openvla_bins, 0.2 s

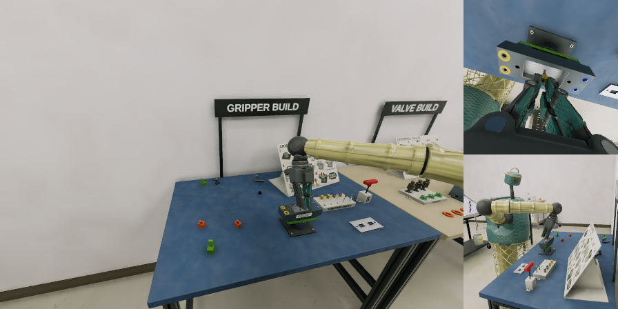R 292 198 627, 8 100 -2, 98 -8 19, 10. Base. Camera 560, 0 -92 -39

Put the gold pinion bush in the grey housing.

128 132 129 128 128 128 0 128 128 128
